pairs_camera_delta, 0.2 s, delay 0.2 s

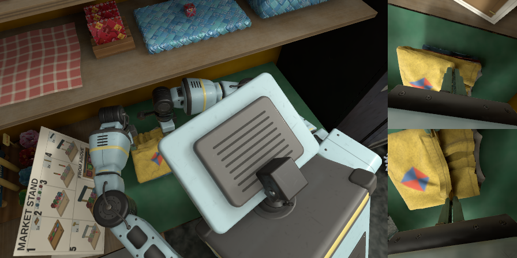R -115 22 1000, -3 59 81, -35 -76 54, 5. L -248 71 978, 12 55 83, -35 -76 55, 4. Base. Camera 980, -4 -52 -86

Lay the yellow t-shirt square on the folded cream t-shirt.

R: position x=-7 y=-14 z=+19 rotation rx=+2.0 ry=-0.8 rz=+0.3 grip=+1 | L: position x=-8 y=-13 z=+19 rotation rx=+2.4 ry=-0.7 rz=+0.3 grip=+1 | base forward=+0 left=+0 turn_left=+0.0
